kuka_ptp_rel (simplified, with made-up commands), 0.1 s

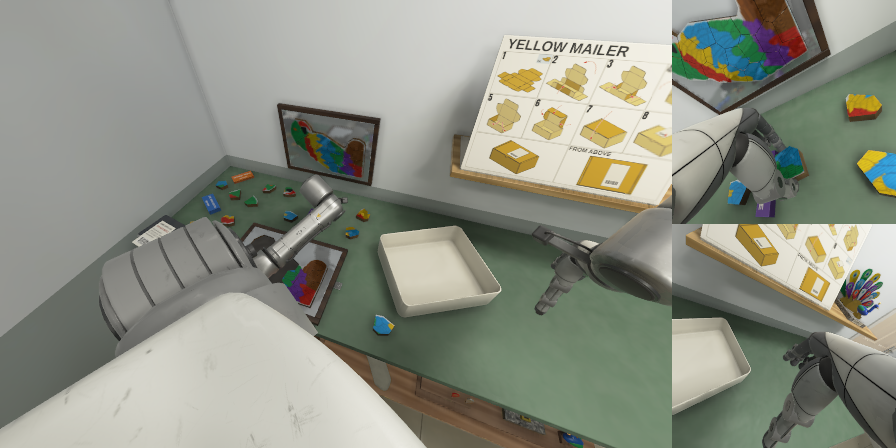R joints 79 41 -64 113 -127 93 -97, 562 -24 305, 0 0 -100, 100 0 0, 104, tips 9 -10 133, 25 112 135, 7 113 135, -11 113 131. L joints 0 30 9 100 4 -78 47, 501 603 55, 0 0 -100, -64 -77 0, 26, tips 14 -20 134, 16 -79 135, 7 -47 71, -11 -45 63. Torso joints 821. Base. Head 50 47. Camera 107 63 719, 44 52 -73, 77 -64 0

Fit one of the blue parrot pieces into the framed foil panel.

R: PTP_REL {A1 -0.09, A2 -0.01, A3 -0.06, A4 -0.02, A5 -0.10, A6 -0.07, A7 0.00}
L: PTP_REL {A1 -2.88, A2 2.52, A3 0.37, A4 2.22, A5 6.39, A6 3.43, A7 -5.79}
L: GRIP(11.7)
SET_torso({t1 0.9})
